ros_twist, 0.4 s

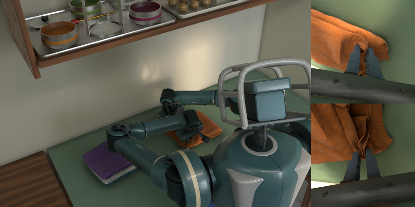R 589 52 40, 26 -21 -94, -19 95 -26, 13. L 470 23 39, 42 -17 -89, -18 95 -27, 13. Base. Camera -577 483 1075, 77 -23 -59, -31 -95 -4

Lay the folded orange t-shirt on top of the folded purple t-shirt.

right_twist: {linear: {x: -0.004, y: 0.022, z: -0.001}, angular: {x: 0.03, y: 0.00, z: 0.00}}
right_gripper: {position: 0.013}
left_twist: {linear: {x: -0.005, y: 0.023, z: -0.002}, angular: {x: 0.02, y: 0.00, z: -0.02}}
left_gripper: {position: 0.013}
cmd_vel: {linear: {x: 0.000, y: 0.000}, angular: {z: 0.000}}
